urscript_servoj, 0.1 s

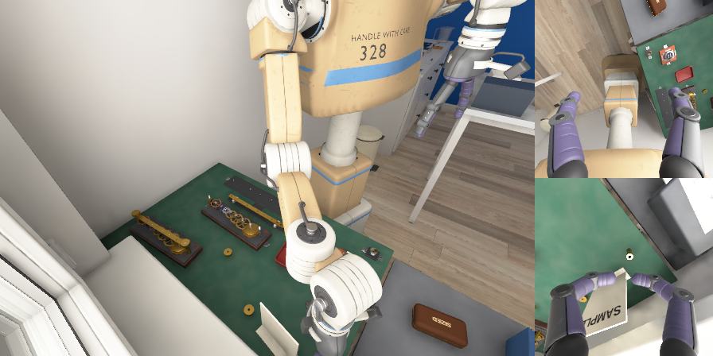R joints 26 12 23 67 -25 -96 25, 413 -452 901, -4 -4 -100, 91 -42 -2, 20, tips 0 -18 130, 0 18 131. L joints 118 -14 -93 91 -79 27 -73, 283 -30 1191, 0 0 -100, 0 -100 0, 126, tips 0 75 146, 0 -74 147. Torso joints 672. Base. Camera 504 -600 1448, -66 39 -64, 53 85 -2
servoj([0.4549, 0.2153, 0.3934, 1.1619, -0.4377, -1.6833, 0.4283]) # right
rq_move(215) # right
set_thumb([0.000, -0.018, 0.130]) # right
set_index([0.000, 0.018, 0.131]) # right
servoj([2.0572, -0.2510, -1.6293, 1.5840, -1.3754, 0.4633, -1.2740]) # left
rq_move(0) # left
set_thumb([0.000, 0.075, 0.146]) # left
set_index([0.000, -0.074, 0.147]) # left
set_torso([0.672])
set_base([0.000, 0.000, 0.0000])

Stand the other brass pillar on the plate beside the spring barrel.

servoj([0.4614, 0.2125, 0.3959, 1.0926, -0.3868, -1.6049, 0.4679]) # right
set_base([0.000, 0.000, 0.0005])
